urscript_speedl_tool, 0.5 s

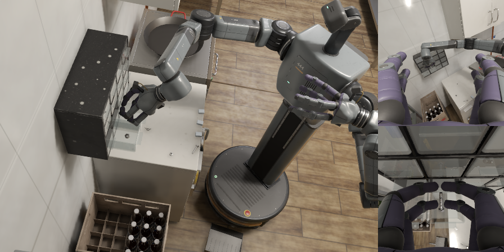R -103 1086 788, -69 72 8, 11 0 99, 4, tips 22 -13 156, 22 10 155, -22 15 155, -22 -16 155. L 479 815 715, -87 7 49, 48 34 81, 151, tips 22 88 176, 22 -88 176, -22 -88 176, -22 88 176. Camera 2448, 11 82 56, 99 -13 0

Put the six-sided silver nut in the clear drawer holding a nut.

speedl(in_tool([0.000, 0.001, -0.001, 0.00, 0.00, 0.00]), a=5) # right
rq_move(193) # right
set_thumb([0.000, -0.013, 0.000]) # right
set_index([0.000, 0.015, 0.000]) # right
set_middle([0.000, 0.009, 0.002]) # right
set_ring([0.000, -0.009, 0.002]) # right
speedl(in_tool([0.000, 0.000, 0.000, 0.00, 0.00, 0.00]), a=5) # left
rq_move(0) # left
set_thumb([0.000, 0.000, 0.000]) # left
set_index([0.000, 0.000, 0.000]) # left
set_middle([0.000, 0.000, 0.000]) # left
set_ring([0.000, 0.000, 0.000]) # left
